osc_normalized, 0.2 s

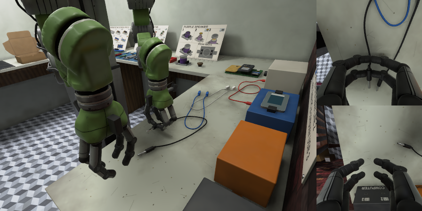R 436 -310 960, 0 0 -100, 0 100 0, 21, tips 18 -19 147, 18 19 147, -18 19 147, -18 -19 147. L 371 -64 884, 0 0 -100, 99 -13 0, 0, tips 18 8 131, 18 -3 131, -18 -11 130, -18 11 129. Base. Camera 695 -443 1244, -57 66 -48, 78 63 -7

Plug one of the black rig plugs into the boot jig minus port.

[0.000, 0.003, 0.001, 0.000, 0.000, 0.000, 0.66, 0.000, 0.000, 0.000, 0.000, 0.000, 0.000, 0.000, 0.000, 0.000, 0.000, 0.000, 0.000, 0.110, 0.303, 0.068, 0.006, -0.002, 0.372, 1.00, -0.001, -0.006, -0.004, 0.000, 0.000, 0.000, 0.000, 0.000, 0.000, 0.000, 0.000, 0.000, 0.000, 0.000, 0.000]
